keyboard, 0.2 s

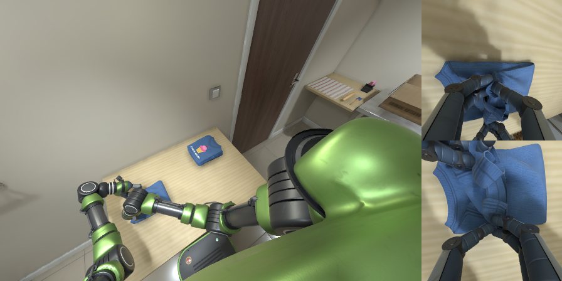R -350 822 181, 4 98 22, 86 -14 50, 0, tips 0 -5 141, 12 7 144, -12 6 144. L -416 822 275, 33 94 11, 78 -34 52, 0, tips 0 6 141, 12 -7 144, -12 -8 144. Base. Camera 1737, 0 78 63, 100 0 0

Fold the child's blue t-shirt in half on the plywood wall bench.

R> a2 f1 s1 L> a1 s1
